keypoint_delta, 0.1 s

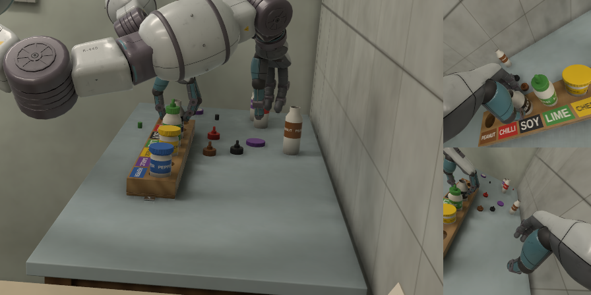R 122 336 1435, 0 100 0, 42 0 91, 64, tips 22 16 154, 34 100 155, 9 100 155. L -97 446 1757, 0 100 -1, -100 0 -9, 41, tips 22 -27 153, 34 -89 155, 9 -89 154. Base. Camera 554, 2 29 96, 100 -7 0

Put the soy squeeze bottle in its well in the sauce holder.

R500501500498499495502500504t500499500i500500500m500500500 L501503500495499499504499499t500501500i500499500m500499500 B500500500
